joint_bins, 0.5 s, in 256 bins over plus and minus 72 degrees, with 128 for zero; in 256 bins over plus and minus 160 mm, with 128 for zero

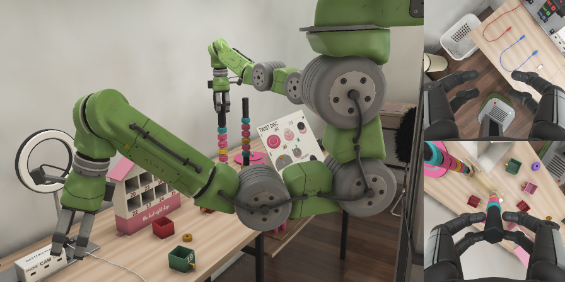R joints 35 65 19 28 122 146 -32, 591 -553 343, 0 1 -100, -49 87 1, 24, tips 18 -20 131, 18 20 131, -18 20 131, -18 -20 130. L joints 23 -13 83 59 123 139 -135, 517 399 308, 29 19 -94, 54 -84 0, 52, tips 18 34 133, 18 -33 133, -18 -34 133, -18 34 133. Torso joints 746. Base. Camera 40 833 674, 38 -88 -29, -92 -39 -4

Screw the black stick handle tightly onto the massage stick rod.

128 128 142 106 140 113 33 49 128 128 128 128 128 128 128 128 128 128 128 128 128 128 128 128 128 128 128 105 128 128 128 128 128 128 128 128 128 128 128 128 128 128 128 128
